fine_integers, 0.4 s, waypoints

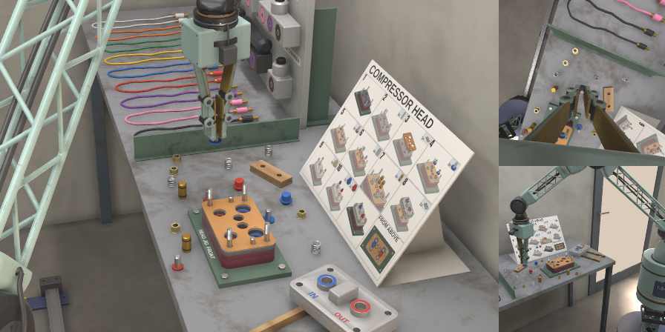R 280 -873 131, 1 -2 -100, -45 -89 1, 11. Base. Camera -591 392 930, 45 -74 -50, -84 -54 3
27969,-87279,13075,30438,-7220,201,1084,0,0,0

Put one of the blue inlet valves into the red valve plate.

17119,-78247,18425,29907,-9592,-44,878,-7,3,0
